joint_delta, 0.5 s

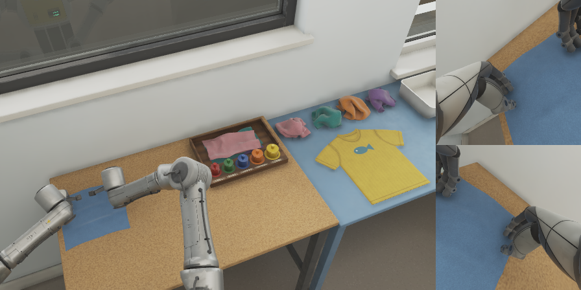R joints 102 40 -115 92 71 -45 87, 754 -88 24, -11 0 -99, 99 1 -11, 22, tips 15 32 134, 25 70 136, 7 70 135, -11 71 132. L joints 67 35 -59 90 47 -82 64, 754 96 23, -11 0 -99, -99 -1 11, 22, tips 15 -32 134, 25 -70 135, 6 -70 135, -12 -71 132. Torso joints 562. Base. Camera -284 -140 1338, 64 -24 -73, -37 -93 -2

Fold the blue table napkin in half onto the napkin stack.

R501504500511494498507501t500500500i500500499m500500500r500500500 L502508493517508494511499t500500500i500500500m500500500r500500500 B500500500
